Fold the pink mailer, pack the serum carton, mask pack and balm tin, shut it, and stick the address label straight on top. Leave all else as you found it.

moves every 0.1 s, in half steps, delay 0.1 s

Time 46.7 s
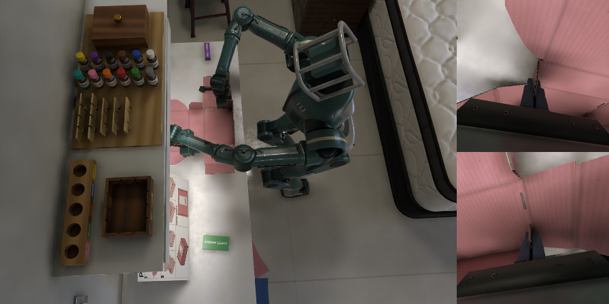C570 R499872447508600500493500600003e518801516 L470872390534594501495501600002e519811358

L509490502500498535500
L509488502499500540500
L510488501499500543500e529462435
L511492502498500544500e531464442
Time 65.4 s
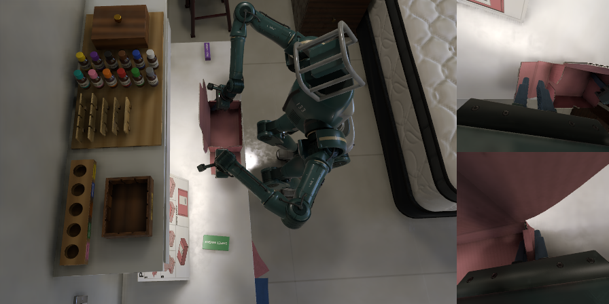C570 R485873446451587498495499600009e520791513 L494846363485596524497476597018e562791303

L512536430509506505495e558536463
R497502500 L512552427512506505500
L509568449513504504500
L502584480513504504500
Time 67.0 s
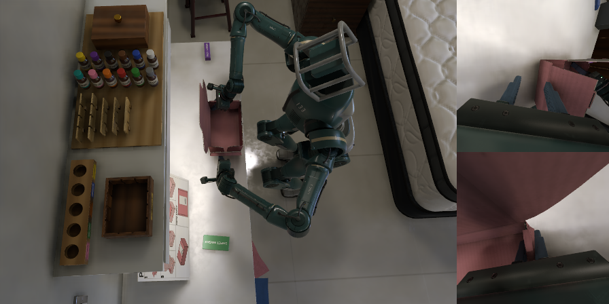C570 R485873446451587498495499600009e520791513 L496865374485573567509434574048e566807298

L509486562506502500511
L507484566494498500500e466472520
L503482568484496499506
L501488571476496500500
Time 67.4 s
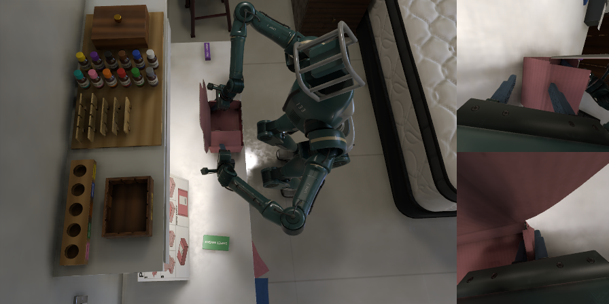C570 R485873446451587497494500600009e520791514 L496862385485570570509430571067e561806300

L497502562469496499500
L490508537465494503500
L485512513462492509493e460432556
L487516502462490512500e469438555
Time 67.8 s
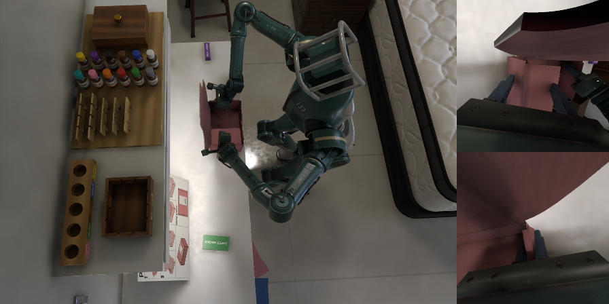C570 R485873446452588497494500600008e520791514 L496861397483582554508446584073e549794310

L492518500464490513489e470456551
L496520502464490513500e470466551
L499522501467490513492e469474552
L500524497465490512500e467478557
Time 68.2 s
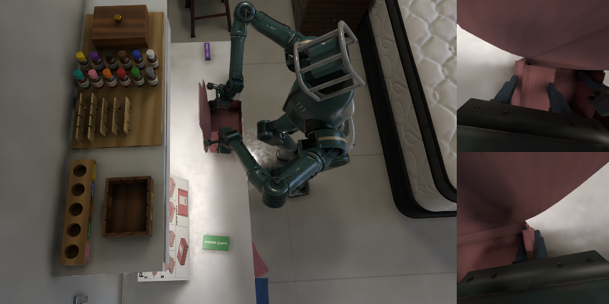C570 R485873447452588498495500600008e520791514 L494864397473592529505471596061e543783321

L501526499467490513490
L503530494467488510500
L504528498468488509500
L504522493468486509500
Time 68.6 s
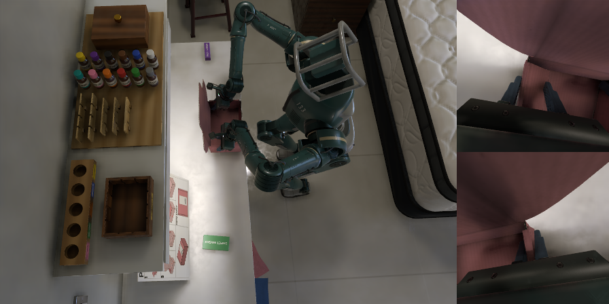C570 R485873447452588498495500600008e520791514 L494867395462593502498497600045e537778334

L505516486472486510490
L504512487483490509490
L503510494496498507490e493512502
L501510496506504505490e497528468
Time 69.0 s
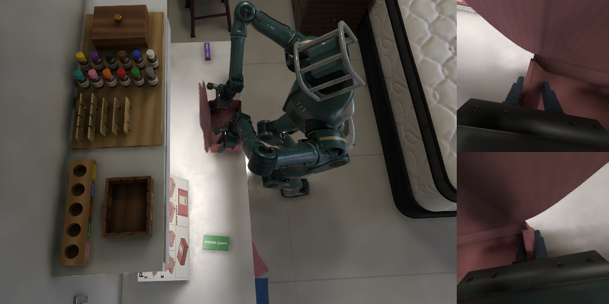C570 R485873447452588498494500600008e520791514 L494869392457588481489516598037e533775345

L501512501514508505490e502538448
L499510501519508503490e509534446
L499510504520508502490
L499508501518508501490
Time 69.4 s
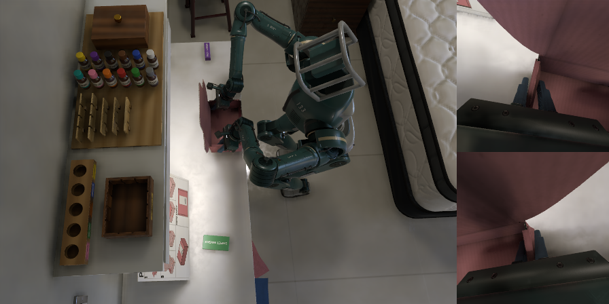C570 R485873447452588498494500600008e520791514 L494870391452587490493508599019e534781335

L499506501516508501493
L499506501508506500495
L499506501504504498495
L500506503503504500495
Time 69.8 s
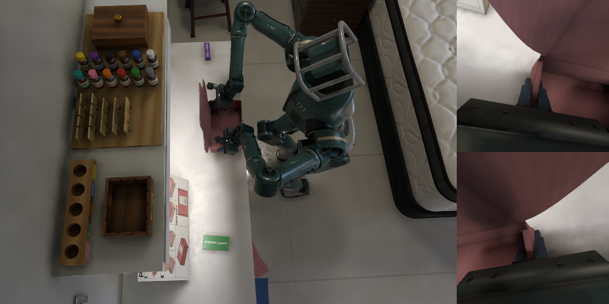C570 R485873447452588498495499600008e520791514 L494870391451587500497498600009e537783328

L500506503504504498500
hold
hold
L499514501500500500508
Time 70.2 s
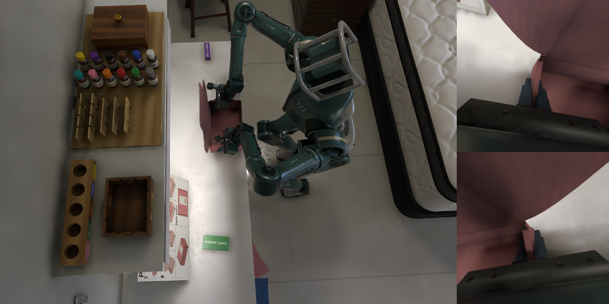C570 R485873447452588498495499600008e520791514 L494870391451587498496500600008e537783329

L497522500493498502500
L499530499493496502500
L500536500496498499508e482528508
L501538499e482536505
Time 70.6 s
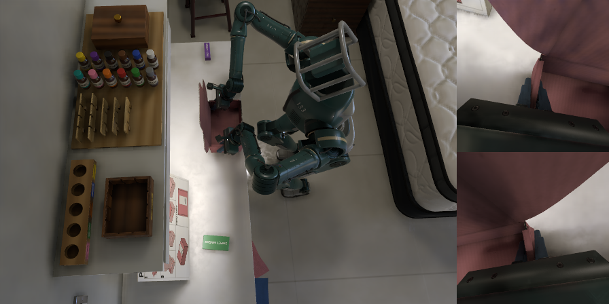C570 R485873447452588498495500600008e520791514 L494871391449586496495502600010e535784331

L500534500e485534502
L500536500e483530509
L500538500e484526512
L499538499
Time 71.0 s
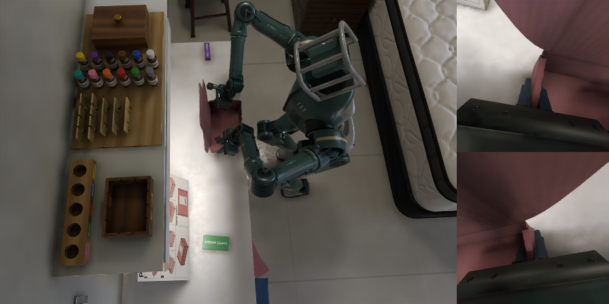C570 R485873447452588498494500600008e520791514 L494874391451587496495501600010e534788329

hold
hold
hold
R496502496502500507512 L497520500497500503510
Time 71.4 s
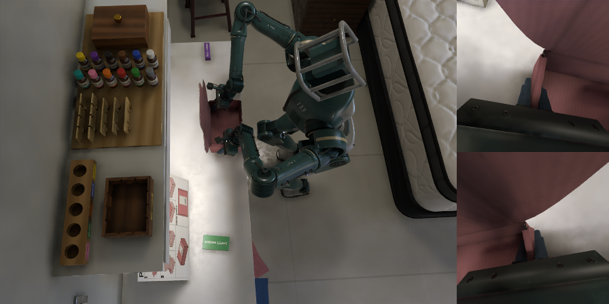C570 R485873447452588498495500600008e520791514 L494875391452587496495501600010e534789329

R496502496502500507514 L497506503499502504513
R497496497500500506500 L496494504500502506500
R501482499499500504504 L499480501500502506505
R516452501 L516452501
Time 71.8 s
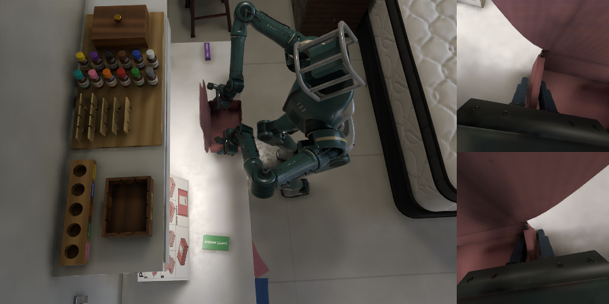C570 R485873446451587497494500600023e520791514 L494874392452588498497500600023e535789328

R533424503501500501506 L534424498500500503506e533452484
R540416507501500496500 L542416489500498497500e546446477
R536424511501502490508 L541422475500500492508e555456466
R529436518501502482500 L536436449499500480500
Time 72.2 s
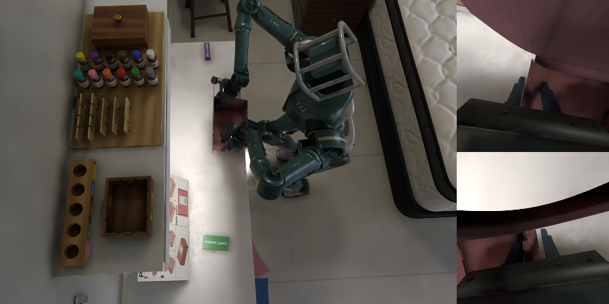C570 R490859447452587497493500600033e525783517 L500860391451587499497499600033e541780325

R527444524503500473510 L532446423500500470510
R524450527503500467500 L530454411500500465500
R523454529504500463509 L528458407500500462510
R523458529502500462500 L528458407501500460500
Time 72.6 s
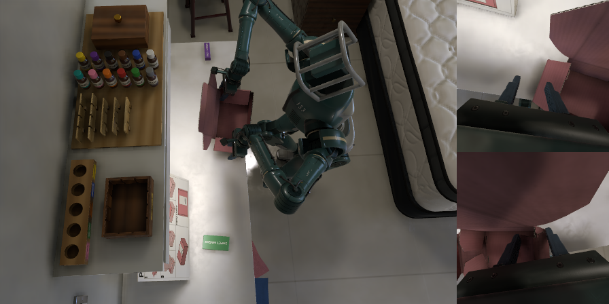C570 R496847451467594498494500600051e531778524 L507848377467594499497500600051e557779312

R521462524501500466500 L527460414503500464500
R513474515502500477500e507494504 L516476444502500477500e529508483
R506488508 L507490474499500489500
R502500504500500497500
